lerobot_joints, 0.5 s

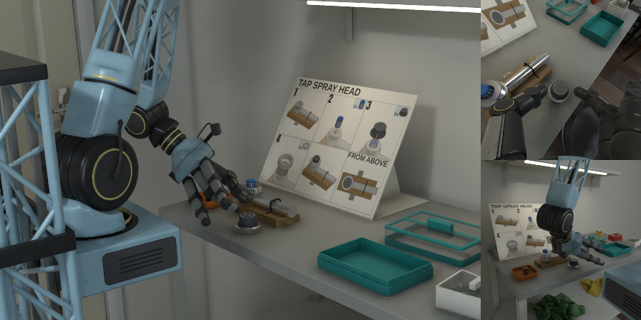R joints -18 27 35 142 -73 66 -108, 443 132 72, 45 -59 -67, -75 -65 7, 49, tips 0 -37 176, 30 122 159, 0 35 178, -30 125 157. Torso joints 468. Camera -428 -1311 628, 51 82 -27, 84 -54 -5
{"j1.pos": -17.7, "j2.pos": 27.2, "j3.pos": 34.6, "j4.pos": 142.4, "j5.pos": -73.2, "j6.pos": 66.5, "j7.pos": -107.8, "grip.pos": 32, "thumb_x.pos": 0.0, "thumb_y.pos": -37.5, "thumb_z.pos": 175.7, "index_x.pos": 30.3, "index_y.pos": 122.0, "index_z.pos": 159.4, "middle_x.pos": 0.0, "middle_y.pos": 35.1, "middle_z.pos": 177.9, "ring_x.pos": -30.3, "ring_y.pos": 124.5, "ring_z.pos": 157.0, "t1.pos": 468.3}

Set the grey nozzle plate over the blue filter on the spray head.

{"j1.pos": -17.8, "j2.pos": 27.9, "j3.pos": 34.3, "j4.pos": 142.4, "j5.pos": -73.8, "j6.pos": 66.4, "j7.pos": -107.3, "grip.pos": 32, "thumb_x.pos": 0.0, "thumb_y.pos": -37.0, "thumb_z.pos": 175.6, "index_x.pos": 30.3, "index_y.pos": 125.0, "index_z.pos": 156.4, "middle_x.pos": 0.0, "middle_y.pos": 34.6, "middle_z.pos": 177.8, "ring_x.pos": -30.3, "ring_y.pos": 125.5, "ring_z.pos": 156.8, "t1.pos": 468.2}
